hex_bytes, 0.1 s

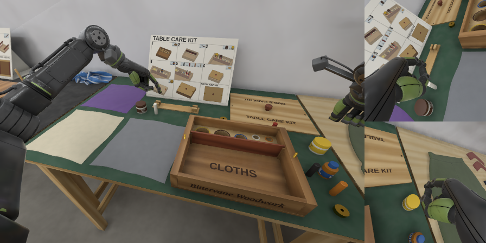R 424 290 328, -2 100 0, 85 2 52, 0, tips 32 78 94, 29 110 122, 5 40 64, -10 38 59, -22 38 54. L -149 291 528, 3 100 -3, -86 1 -52, 0, tips 33 -78 95, 29 -110 121, 6 -40 64, -10 -38 59, -22 -38 54. Base. Camera 414, 0 63 78, 100 0 0

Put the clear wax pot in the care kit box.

80B87280C7DB7DC8B5FFF80080080080080080080080080080080080080080080073C80E80E7F57EA89EFFF800800800800800800800800800800800800800800800800800800
